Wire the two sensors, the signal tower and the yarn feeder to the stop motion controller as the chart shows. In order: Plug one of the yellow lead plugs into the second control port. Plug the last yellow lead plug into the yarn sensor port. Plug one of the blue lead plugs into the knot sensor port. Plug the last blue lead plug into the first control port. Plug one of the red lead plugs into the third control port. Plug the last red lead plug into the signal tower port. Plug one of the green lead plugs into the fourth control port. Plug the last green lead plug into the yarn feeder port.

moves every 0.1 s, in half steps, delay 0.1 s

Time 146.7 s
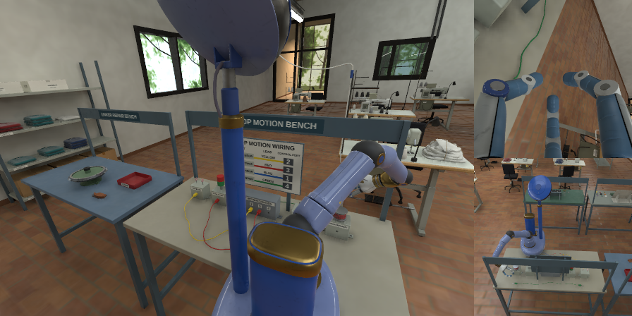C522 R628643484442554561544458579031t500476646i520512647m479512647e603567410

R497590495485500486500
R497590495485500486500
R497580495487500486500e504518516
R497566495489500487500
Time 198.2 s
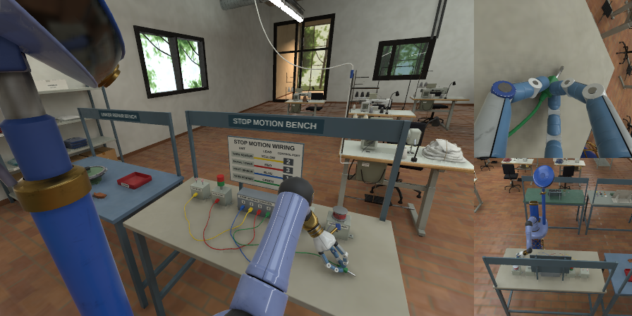C522 R593679401556570456474465410006t500486645i503502640m487509645e536579374

R500480502499470498500t500514492
R499482504499466498500m517482486
R499484504499466498500
R499486506499464498500
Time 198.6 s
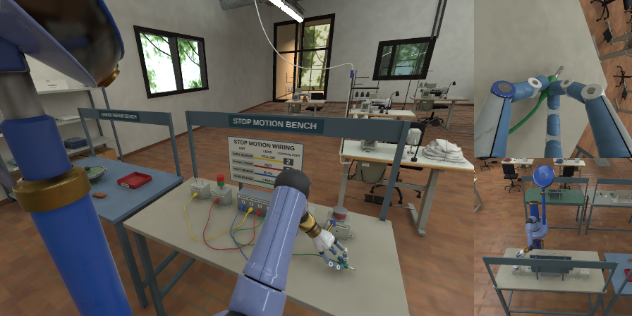C522 R593675402565569469495464407006t500485645i503501640m487508645e533571371

R498488508499464498500i498498498m517482486
R500488510499464496500
R501488511501464496500
R500488510500464498500t499516491i498499499
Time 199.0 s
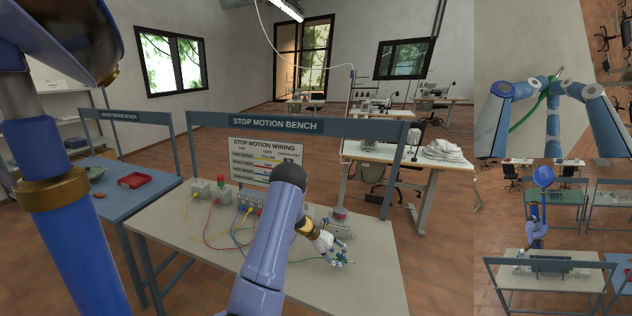C522 R593672404573567488519463409007t500485645i503501640m487508645e529565368

R500490510499464498500
R501492513501464496500t499516491i499499500m517481485
R502494515501464496500
R503492513500464498500t499518490i498498500m519480484
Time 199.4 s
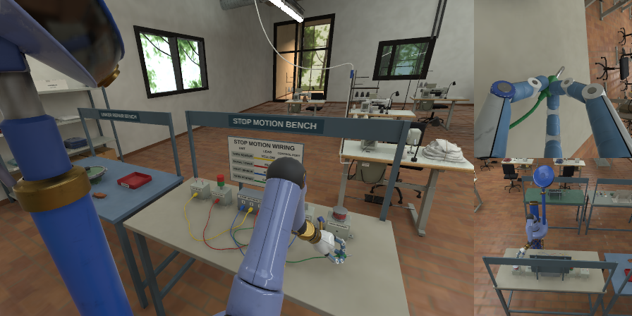C522 R593670408575565508542462417007t500485645i503501640m486508645e527560364

R502494515500464498500t499518490
R502496515500464498500t499518489i498499499
R503498513501464496500t499520488i496497497m521479481
R503498513501462496500t499523486i493496495m524477478
